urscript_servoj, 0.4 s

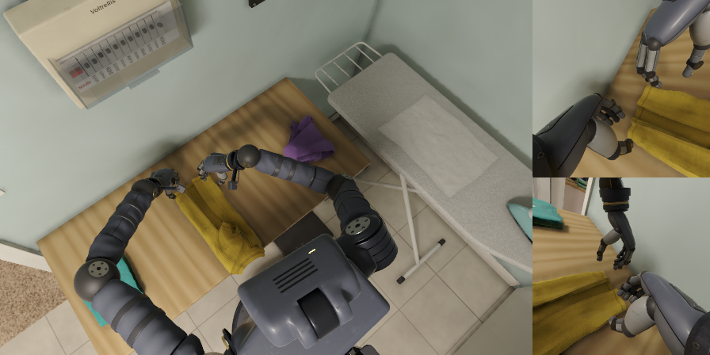R joints 33 28 -38 97 47 -61 5, 572 -85 93, 2 19 -98, 81 57 13, 41, tips 15 19 124, 21 74 125, 4 74 125, -13 75 122, -28 77 109. L joints 91 17 -124 69 105 -28 10, 632 39 80, -14 -1 -99, -77 63 10, 41, tips 15 -19 124, 21 -75 125, 4 -75 125, -12 -75 122, -27 -76 110. Torso joints 761. Base. Camera 83 70 1266, 30 -24 -92, -63 -78 0
servoj([0.5738, 0.4906, -0.6673, 1.6861, 0.8192, -1.0567, 0.0848]) # right
rq_move(147) # right
set_thumb([0.015, 0.019, 0.124]) # right
set_index([0.021, 0.074, 0.125]) # right
set_middle([0.004, 0.074, 0.125]) # right
set_ring([-0.013, 0.075, 0.122]) # right
set_little([-0.028, 0.077, 0.109]) # right
servoj([1.5922, 0.2881, -2.1729, 1.1957, 1.8392, -0.4801, 0.1700]) # left
rq_move(147) # left
set_thumb([0.015, -0.019, 0.124]) # left
set_index([0.021, -0.075, 0.125]) # left
set_middle([0.004, -0.075, 0.125]) # left
set_ring([-0.012, -0.075, 0.122]) # left
set_little([-0.027, -0.076, 0.110]) # left
set_torso([0.761])
set_base([0.000, 0.000, 0.0000])

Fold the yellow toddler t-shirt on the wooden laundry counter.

servoj([0.6879, 0.3613, -0.6947, 1.4709, 0.6883, -1.1468, 0.2320]) # right
set_middle([0.004, 0.075, 0.125]) # right
set_ring([-0.012, 0.074, 0.121]) # right
servoj([1.6104, 0.2747, -2.2293, 1.2578, 1.5103, -0.4255, 0.7275]) # left
rq_move(148) # left
set_thumb([0.015, -0.020, 0.124]) # left
set_index([0.020, -0.075, 0.125]) # left
set_middle([0.003, -0.075, 0.125]) # left
set_ring([-0.012, -0.074, 0.122]) # left
set_base([0.000, 0.000, 0.0001])
